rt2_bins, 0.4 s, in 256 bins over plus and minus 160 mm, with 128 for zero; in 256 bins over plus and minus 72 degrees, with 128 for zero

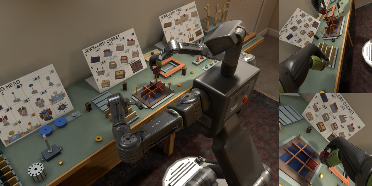R 513 -53 152, -1 0 -100, 98 20 -1, 15, tips 15 25 124, 15 66 126, 7 45 63, -10 42 56, -22 42 51. L 370 310 124, -1 -1 -100, -64 77 -1, 0, tips 15 -39 124, 17 -51 125, 6 -44 68, -10 -41 61, -21 -40 55. Base. Camera -391 886 1125, 56 -50 -67, -67 -74 -1

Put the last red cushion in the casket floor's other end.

0 109 204 128 128 129 118 254 128 128 128 128 128 128 128 128 128 128 128 128 128 128 128 128 128 128 128 128 128 255 128 128 128 128 128 128 128 128 128 128 128 128 128 128 128 128 128 128
